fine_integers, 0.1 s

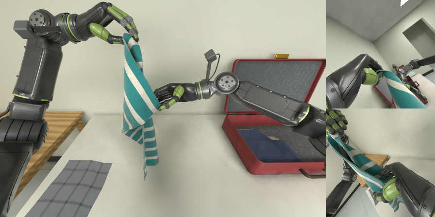R 436 24 431, -51 80 -33, 86 50 -11, 55, tips 14 12 124, 21 82 125, 4 82 125, -13 82 122, -28 84 110. L 468 85 606, -4 -82 -58, 2 58 -82, 0, tips 16 -49 120, 18 -60 126, 4 -54 124, -13 -51 122, -28 -52 109. Base. Head 0 35. Camera 112 0 641, 81 0 -58, 0 -100 0
43640,2357,43064,-10300,-16539,-5980,5454,1448,1217,12394,2071,8154,12502,396,8188,12508,-1284,8196,12166,-2785,8374,10959,46787,8491,60616,-524,-27663,14352,0,1643,-4922,12040,1818,-5985,12639,367,-5416,12413,-1277,-5063,12179,-2766,-5232,10929,0,0,0,7,6189

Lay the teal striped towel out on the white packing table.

43271,2879,42763,-10305,-16530,-5992,5490,1458,1169,12395,2067,8165,12498,394,8158,12481,-1287,8151,12165,-2788,8365,10955,46793,8486,60626,-528,-27664,14347,0,1954,-7181,10722,1969,-3619,11666,422,-4760,12063,-1277,-5056,12180,-2758,-5228,10929,-5,-6,-1,31,6201
